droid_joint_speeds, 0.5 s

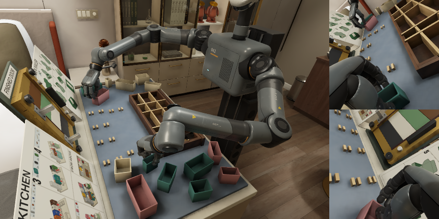R joints 73 62 -77 73 109 -43 -23, 716 -263 72, 1 2 -100, 75 66 2, 6, tips 16 35 123, 24 56 124, 6 57 124, -14 43 56. L joints 41 56 -29 87 96 -78 -51, 609 252 68, 0 -1 -100, -23 97 -1, 25, tips 17 -25 123, 25 -66 125, 6 -67 124, -13 -41 59. Torso joints 664. Base. Camera 826 705 632, -41 -72 -56, -89 45 7

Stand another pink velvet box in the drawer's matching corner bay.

[0.00, 0.00, 0.00, 0.00, 0.00, 0.00, 0.00, 0.87, 0.000, 0.000, 0.000, 0.000, 0.005, 0.000, 0.000, 0.005, 0.000, 0.000, -0.004, 0.018, 0.01, 0.01, 0.01, 0.01, 0.01, -0.01, 0.01, 0.89, 0.000, 0.008, 0.003, 0.002, -0.006, 0.002, 0.000, -0.004, 0.001, 0.000, -0.004, -0.003, 0.000, 0.000, 0.000, 0.000]
